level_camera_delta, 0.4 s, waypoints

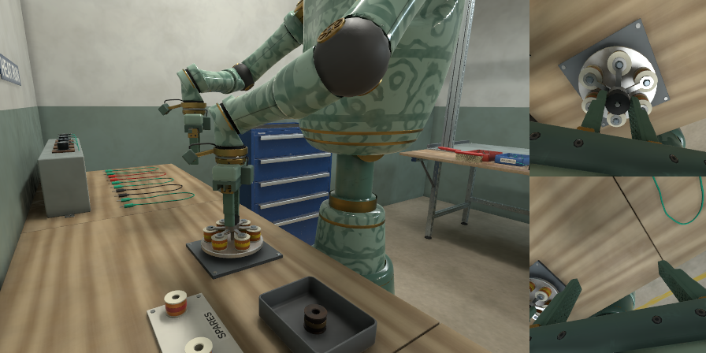R -198 149 875, -1 100 0, -16 0 99, 110. L -69 238 622, 0 100 0, 14 0 99, 32. Base. Camera 320, 0 23 97, 100 -1 0

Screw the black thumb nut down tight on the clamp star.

R500500500 L500500500500530500469
